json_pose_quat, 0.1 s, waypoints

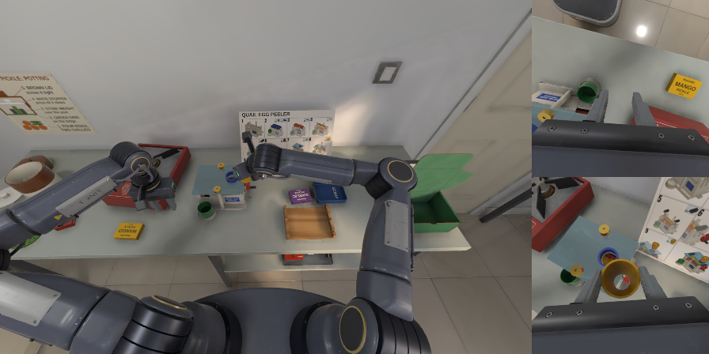R 542 79 1011, 53 36 -77, 57 -82 0, 57. L 404 328 983, 0 0 -100, -16 99 0, 37. Base. Camera 50 1 1559, 64 0 -77, 0 -100 0
{"right": {"position": [0.542, 0.079, 1.011], "rotation": [0.102, -0.898, -0.278, -0.325], "gripper": 0.057}, "left": {"position": [0.404, 0.328, 0.983], "rotation": [0.001, 0.083, -0.997, 0.002], "gripper": 0.037}, "base": [0.000, 0.000, 0.000]}

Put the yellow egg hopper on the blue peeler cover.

{"right": {"position": [0.528, 0.096, 1.012], "rotation": [0.109, -0.892, -0.298, -0.322], "gripper": 0.054}, "left": {"position": [0.385, 0.340, 0.982], "rotation": [0.002, 0.088, -0.996, -0.001]}}
